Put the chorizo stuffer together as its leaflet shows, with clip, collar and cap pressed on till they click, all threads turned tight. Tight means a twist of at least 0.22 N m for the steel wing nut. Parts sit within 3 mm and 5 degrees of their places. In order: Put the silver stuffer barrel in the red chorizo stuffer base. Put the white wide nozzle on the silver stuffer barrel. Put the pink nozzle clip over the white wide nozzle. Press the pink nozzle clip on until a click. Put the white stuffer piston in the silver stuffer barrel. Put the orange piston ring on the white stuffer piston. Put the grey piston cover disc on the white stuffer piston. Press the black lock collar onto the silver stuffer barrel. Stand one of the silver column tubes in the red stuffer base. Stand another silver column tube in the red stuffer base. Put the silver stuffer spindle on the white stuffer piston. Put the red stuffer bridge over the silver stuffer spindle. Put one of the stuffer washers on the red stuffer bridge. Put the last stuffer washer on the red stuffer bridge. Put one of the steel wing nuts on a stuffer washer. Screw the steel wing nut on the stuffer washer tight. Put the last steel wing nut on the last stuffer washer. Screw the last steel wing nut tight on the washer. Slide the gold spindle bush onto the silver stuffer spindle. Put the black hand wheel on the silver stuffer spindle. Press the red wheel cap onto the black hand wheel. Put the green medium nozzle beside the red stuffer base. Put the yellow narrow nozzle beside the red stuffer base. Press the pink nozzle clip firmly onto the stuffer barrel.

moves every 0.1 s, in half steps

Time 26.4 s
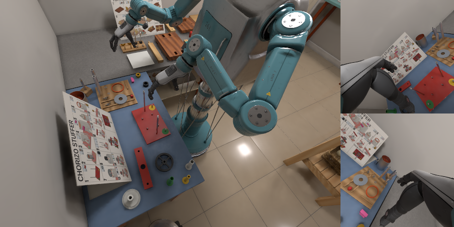C556 R447642453500600500408500460096t515488623i521606624m504606625e516621511 L504625361500600500591500541096t515512623i521394624m504394625e566590309

hold
B501501505
B502505518
B503511534
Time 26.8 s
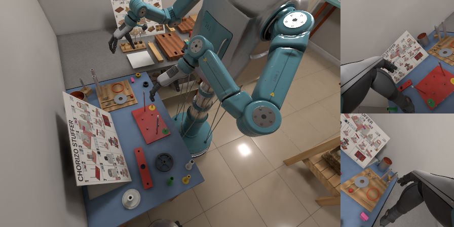C556 R446642447500600500410500457096t515488623i521606624m504606625e514621508 L506625357500600500590500544096t515512623i521394624m504394625e568590308

B504515549
B505518560
B506520566
B506520566
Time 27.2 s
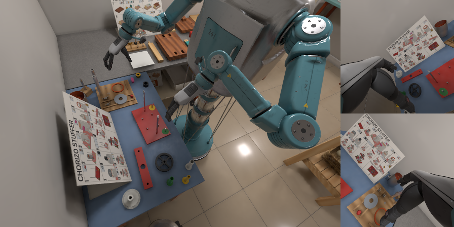C556 R447642413500600500419500441096t515488623i521606624m504606625e503621488 L523625336500600500580500560096t515512623i521394624m504394625e591590300

B505519562
B505516553
B504512541
B502507525
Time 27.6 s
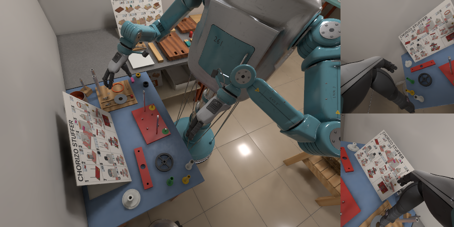C556 R452642387500600500429500429096t515488623i521606624m504606625e496621467 L539625321500600501571500571096t515512623i521394624m504394625e613590296

hold
hold
hold
hold
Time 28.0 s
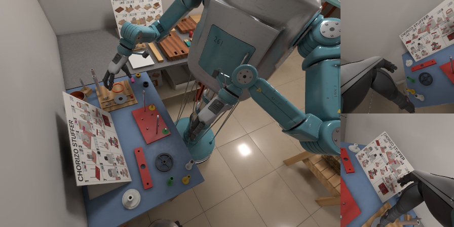C556 R452642386500600500429500429096t515488623i521606624m504606625e495621465 L539625322500600500570500571096t515512623i521394624m504394625e615590297

hold
hold
hold
hold
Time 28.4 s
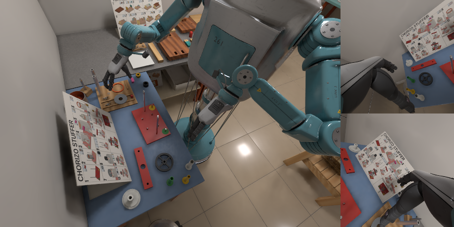C556 R452642386500600500429500429096t515488623i521606624m504606625e495621465 L539625322500600500570500571096t515512623i521394624m504394625e615590296

R500506500 L500506500e501514504
R500516500e498514501 L500516500e500540510
R500530500e496530501 L500530500e499564513
R500544500e497542502 L500544500e499578516
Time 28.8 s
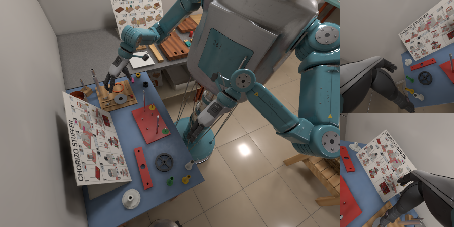C556 R452647386500600500429500429096t515488623i521606624m504606625e495624466 L539630322500600500570500571096t515512623i521394624m504394625e615597298

R499554498e500546503 L500554500e500584517
R500556500e500546503 L500556500e502580516
R500550500e498544501 L500550500e498570511
R500544500e496542501 L500544500e496564508
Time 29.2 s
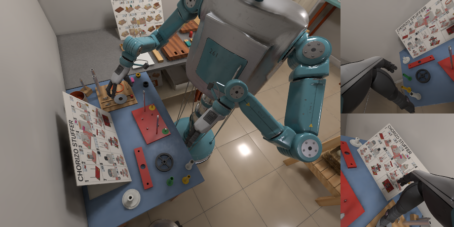C556 R452658386500600500429500429096t515488623i521606624m504606625e495634466 L539641321500600500570500571096t515512623i521394624m504394625e616614301

R498544501e496544501 L499544498e497564510
R500546500e498544501 L500546500e495566511
R500542500e497544500 L500542500e494564509
R500542500e496542501 L500542500e494564509
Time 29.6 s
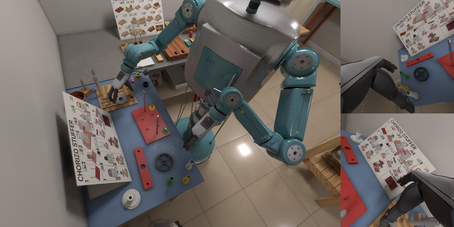C556 R452667386500600500429500429096t515488623i521606624m504606625e494643467 L539650321500600500570500571096t515512623i521394624m504394625e615627303

R500542500e496542501 L500542500e494566512
R500540500e496542501 L500540500e492568513
R500532500e492540499 L501534502e488566514
R500518500e490530500 L500520500e486556515
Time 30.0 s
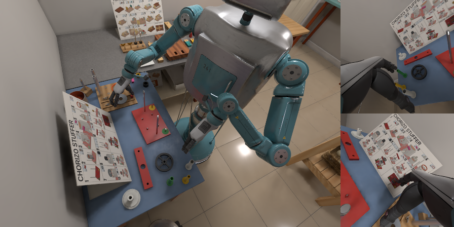C556 R452675386500600500429500429096t515488623i521606624m504606625e493652467 L539658321500600500570500571096t515512623i521394624m504394625e613641306

R500506500 L500506500e491532514
Le497510510
hold
hold
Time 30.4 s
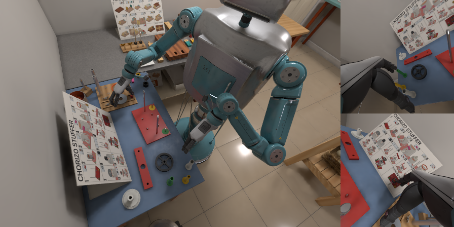C556 R452675386500600500429500429096t515488623i521606624m504606625e492653467 L539658322500600500570500571096t515512623i521394624m504394625e612645308

hold
E499500
E486493
E458481
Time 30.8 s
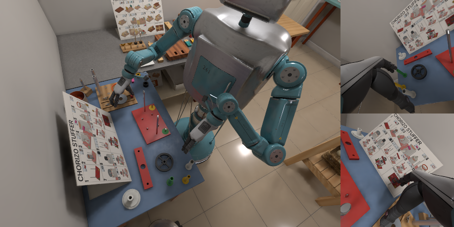C556 R452675386500600500429500429096t515488623i521606624m504606625e493654467 L539658322500600500570500571096t515512623i521394624m504394625e612645308

E427466
E406456
E405456
E426466
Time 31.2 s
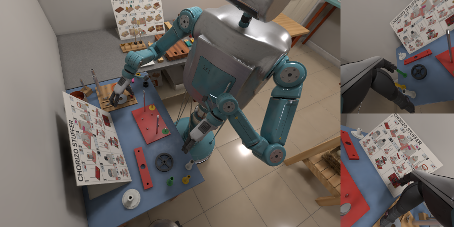C556 R452675386500600500429500429096t515488623i521606624m504606625e493654467 L539658321500600500570500571096t515512623i521394624m504394625e612645308

hold
hold
hold
hold
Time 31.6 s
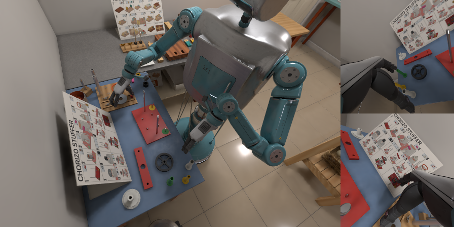C556 R452675386500600500429500429096t515488623i521606624m504606625e493654467 L539658321500600500570500571096t515512623i521394624m504394625e612645308

hold
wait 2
R478478501500506500500
R451454501500514500500
R426438503500520500500
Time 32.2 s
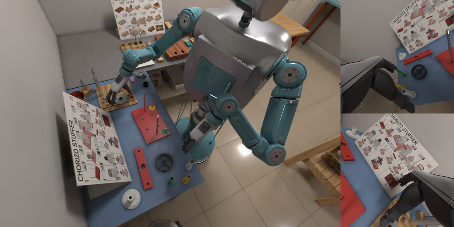C556 R447671386500600500426500432096t515488623i521606624m504606625e489652464 L539658322500600500570500571096t515512623i521394624m504394625e612645308

R410436504500524500500
R395450504500528500500
R384470503500532500500
R379490503500532500500
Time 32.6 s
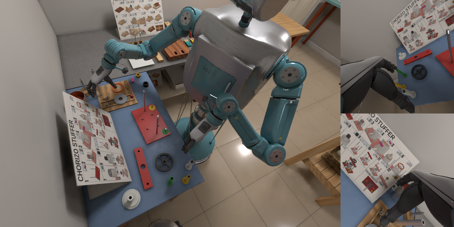C556 R426660387501600500414501448096t515488623i521606624m504606625e479646455 L539658322500600500570500571096t515512623i521394624m504394625e612645308

R379500503499532502500
R381512504501532503500
R384524503501532503500
R393534503501530503500
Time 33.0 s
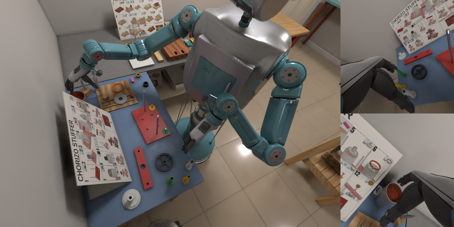C556 R401662388502600500405502469096t515488623i521606624m504606625e472638444 L539658322500600500570500571096t515512623i521394624m504394625e612645308

R411542502500524504500
R442540502500516504500
R471534500
R489524499
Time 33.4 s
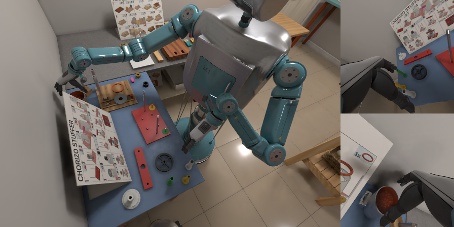C556 R388670388501600500402501481096t515488623i521606624m504606625e469633436 L539658321500600500570500571096t515512623i521394624m504394625e612645308

R497518501499502502500
hold
hold
hold
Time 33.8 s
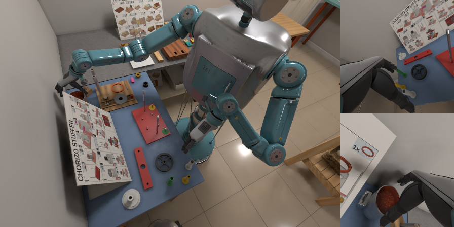C556 R388672388500600500402500482096t515488623i521606624m504606625e470634436 L539658322500600500570500571096t515512623i521394624m504394625e612645308

R501524498
R501546498
R500550500502502501500
R500536500
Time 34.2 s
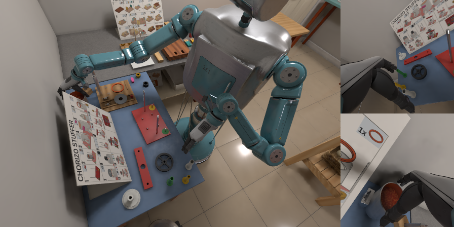C556 R388679388500600500401500483096t515488623i521606624m504606625e471635435 L539658321500600500570500571096t515512623i521394624m504394625e612645308

R500524500
R500514500
R500506500
hold
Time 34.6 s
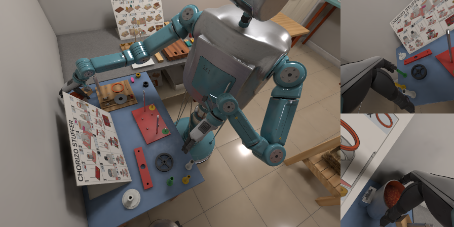C556 R388682388500600500401500483096t515488623i521606624m504606625e471636435 L539658321500600500570500571096t515512623i521394624m504394625e612645308

hold
hold
Rt500505501i500495501m500494500
Rt500511501i500489501m500489500
Rt500511501i500488501m500488500
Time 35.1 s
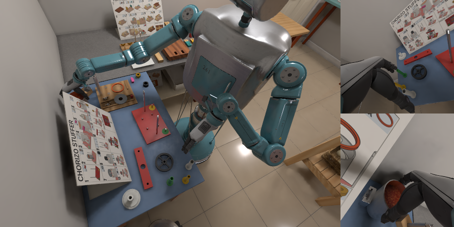C556 R388683388500600500401500483088t515495624i521598625m504598625e471636435 L539658321500600500570500571096t515512623i521394624m504394625e612645308

Ri500499500m500494500
Rt500513502i500494502m500499500
Rt501528502i499484502m500494500
Rt501539499i499474501m500489500
Ri499475501
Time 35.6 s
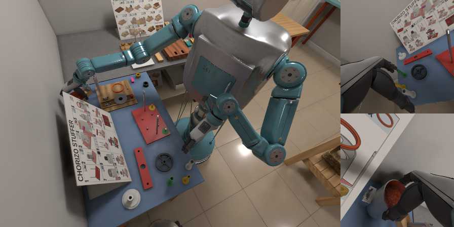C556 R388682388500600500401500483083t515498625i521596626m504596625e471636435 L539658322500600500570500571096t515512623i521394624m504394625e612645308

R500488500t502539497i499474500m501487499
R500466500
R498432499
R496394498
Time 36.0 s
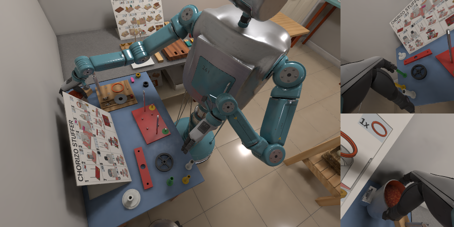C556 R388678388500600501401500483082t515499625i521596626m504596625e471635435 L539658321500600500570500571096t515512623i521394624m504394625e612646308

R501370498
R501366498
R500370500
R500374500
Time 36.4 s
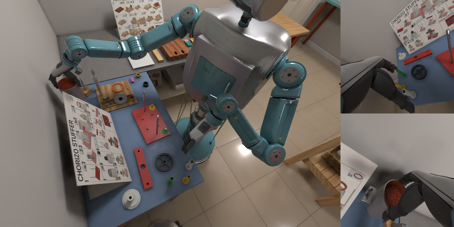C556 R388656388500600500401500483082t515499625i521596626m504596625e466628435 L539658321500600500570500571096t515512623i521394624m504394625e612645308

R502372501
R506374501500498500500
R522380501500492500500
R545392503500482500500
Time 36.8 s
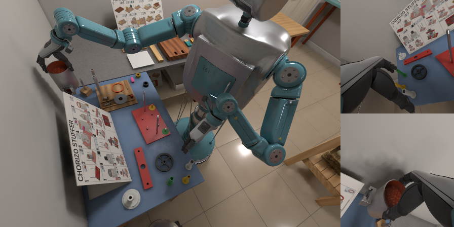C556 R389628388500600501402500481082t515499625i521596626m504596625e462617432 L539658321500600500570500571096t515512623i521394624m504394625e612645308

R574414508500468500500e494496528
R596444512500458500500e502522543
R610472514501452498500e509538546
R618488513499450497500e509532561
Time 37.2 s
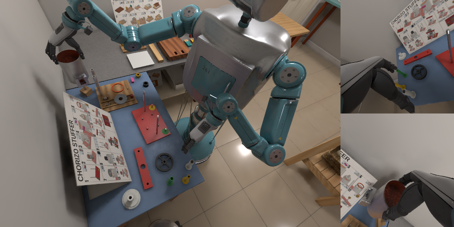C556 R404616390498600500409499459082t515499625i521596626m504596625e462620439 L539658321500600500570500571096t515512623i521394624m504394625e612646307

R619494509501448498500e505518579
R619496505501446498500e502504580
R620496498500446496500e501492573
R620496490500446496500e501482564
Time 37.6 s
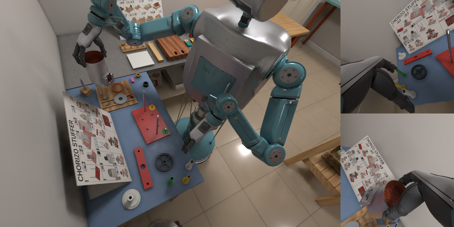C556 R432616391498600500434499425082t515499625i521596626m504596625e463622455 L539658322500600500570500571096t515512623i521394624m504394625e612646307

R619494481500446496500e498474552
R618494473500446496500e494464537
R615496466500446496500e492468518
R610496459500448496500e491486482
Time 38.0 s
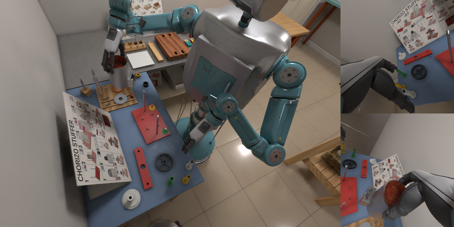C556 R456616386498600501468500405082t515499625i521596626m504596625e462616463 L539658322500600500570500571096t515512623i521394624m504394625e612646308

R609496451499448497500e491504449
R609496447499448497500
R603508449499450497500
R594530454499454497500
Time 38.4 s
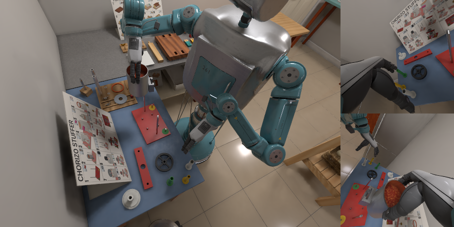C556 R478618376498600501504501400082t516499625i521596625m504596625e461617450 L539658321500600500570500571096t515512623i521394624m504394625e612646308

R576560465499464497500
R548588478499478497500
R523606489499490497500
R508612497
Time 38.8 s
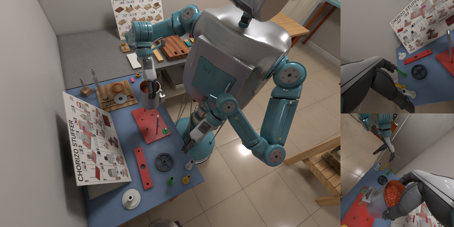C556 R489635371500600500523500403082t516499625i521596625m504596625e465628450 L539658321500600500570500571096t515512623i521394624m504394625e612646307

R502612501
R500612500500500500500
R500606500
R500594500
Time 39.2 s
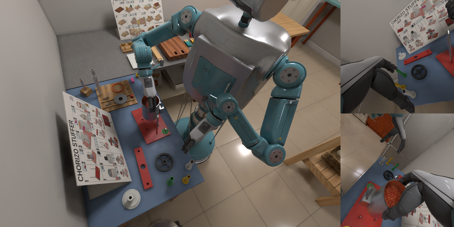C556 R490660371500600500523500403082t516499625i521596625m504596625e472637459 L539658321500600500570500571096t515512623i521394624m504394625e612646308

R502572501
R502546501
R502524501
R500510500
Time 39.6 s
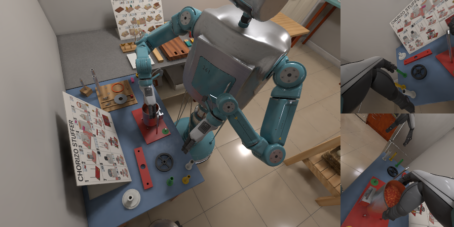C556 R490672371500600500523500403082t516499625i521596625m504596625e476641463 L539658321500600500570500571096t515512623i521394624m504394625e612646308

R500502500
hold
hold
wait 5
R501494503t501538498m501487500
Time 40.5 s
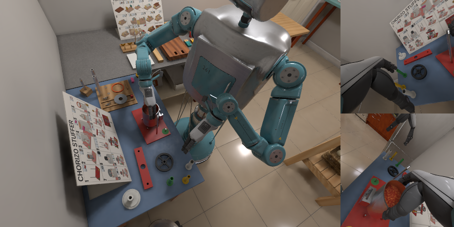C556 R490674371500600500523500403082t516499625i521596625m504596625e477641463 L539658321500600500570500571096t515512623i521394624m504394625e612646307

R501498503498498499500
R499502502
R499502502
R500500500
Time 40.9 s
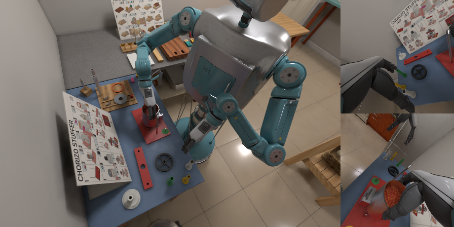C556 R489675371500600499524499403082t515499625i521596626m504596626e477641464 L539658321500600500570500571096t515512623i521394624m504394625e612646308

R502500501
R502500501
hold
R500498500
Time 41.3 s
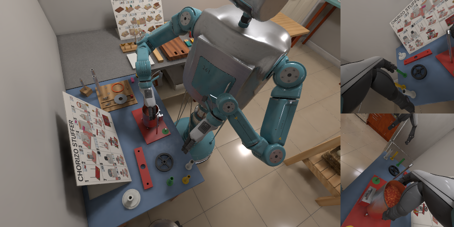C556 R489676371500600499524499403082t515499625i521596626m504596626e477642465 L539658321500600500570500571096t515512623i521394624m504394625e612646308

R500498500
R502500501
R502500501
R500502500
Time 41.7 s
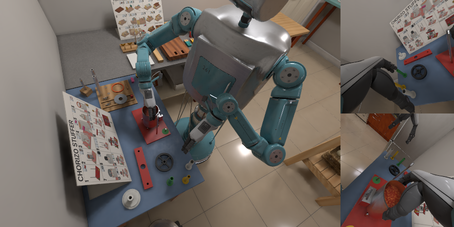C556 R489678371500600499524499403082t515499625i521596626m504596626e478642465 L539658321500600500570500571096t515512623i521394624m504394625e612646307

R501502498
R501500498
R502496501
hold
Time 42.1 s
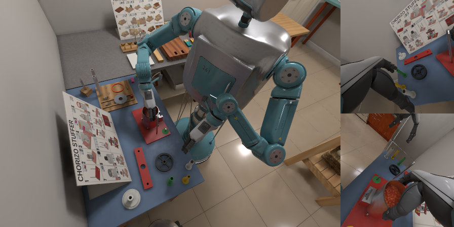C556 R489679371500600499524499403082t515499625i521596626m504596626e478642465 L539658321500600500570500571096t515512623i521394624m504394625e612646307

hold
R500494500
hold
Li499500500m500507500
Li497500500m500533494
Li495500500m501555473
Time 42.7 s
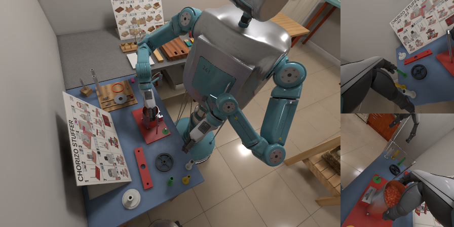C556 R489679371500600499524499403082t515499625i522596626m504596626e478642465 L539658321500600500570500571096t515512623i520394624m504407625e612646308

Lm502550457
Li497500500m502526461
Rt503538497m500487499 Lm501508479
Lm500502493
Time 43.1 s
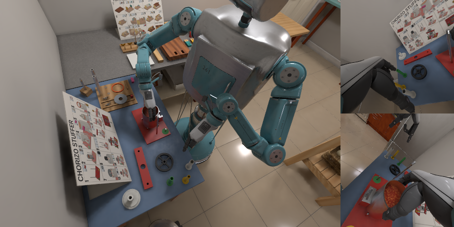C556 R489679371500600499524499403082t515499625i521596626m504596626e478642465 L539658321500600500570500571072t515512623i515395624m506456579e612646308

Lm500501495
R502500501t502529500i499480501m500490500 L504504497501500503500t500498501i500507502m500500496
Rt500510501i500493501m500497500 L513522486513498515500t500492501i500512501
Rt499500500i500501500m500501500 L525542470527496528500t500488501i500515501
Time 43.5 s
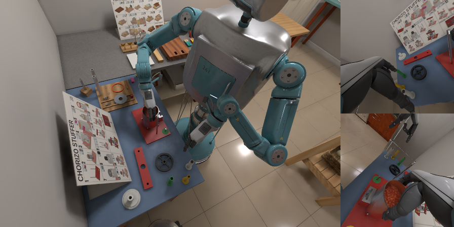C556 R489679371500600499524499403083t515498625i521596626m504596626e478642465 L539659321498600502570500571068t515511623i515399625m506457575e617646308

Rt500499500i500501500m500501500 L535560457537494539500t500487501i500511500
Rt500499500i500502500m500502500 L540570452541492545500i500511500
Rt500499500i500502500m500503500 L541572451543492549500i500512500
Rt500496500i500505500m500506500 L541572451543492551500t500497498i500511500e624450538
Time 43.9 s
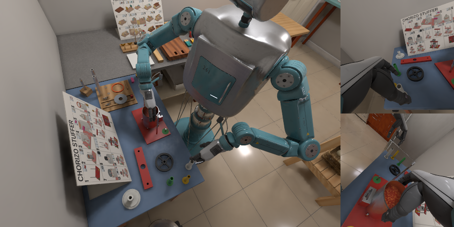C556 R490679371500600499524499403089t515495624i521599625m504599626e478642465 L546673312467589530567500575044t515497625i515418626m506457574e651640313

Rt500492499i500507499m500507500 L536562457535492543500t500492499i500505500e578462527
L525542470522494528500t500490500i500504500
L513526482513496519500t500489500
Rm500501500 L510522487510498516500t500497500i500505499
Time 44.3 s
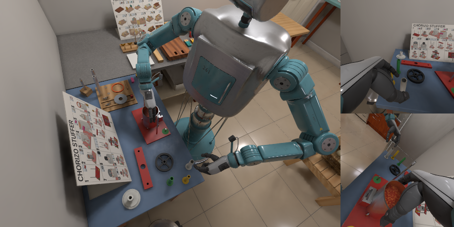C556 R490679371500600499524499403096t515488623i522606624m504605626e478642465 L550682306446572544564501577031t516487625i515425626m506457574e662634316

L511522490511498514500t500487499i501516497m500500498
L510520487511498514500t500498500i499500500m501500500
L505520489513498515500t500496499i500499500
L505520489513498515500t499501500i499492501m500500501
